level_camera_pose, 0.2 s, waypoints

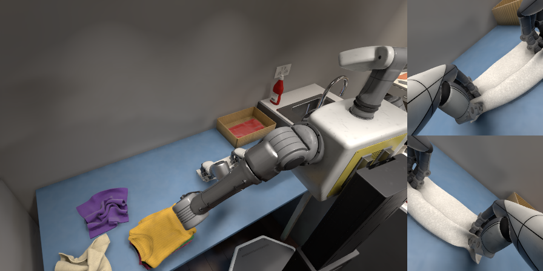R 244 1058 968, -5 100 7, -58 -8 81, 2, tips 18 44 132, 24 63 134, 7 63 134, -11 61 131. L 88 1058 871, -4 100 8, 46 9 -88, 9, tips 17 -41 132, 24 -65 135, 6 -68 135, -11 -65 131. Base. Camera 1081, 4 66 75, 100 -5 0
R561765492495600507442492581002t500500500i500500500m500500500r500500500 L522765468496600508546509412009t500500500i500500500m500500500r500500500 B500500500

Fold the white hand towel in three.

R561765492495600507442492581000t501518493i499488496m500494498r500499500 L522765468496600508546509412000t501481493i499512496m500507498r500502500
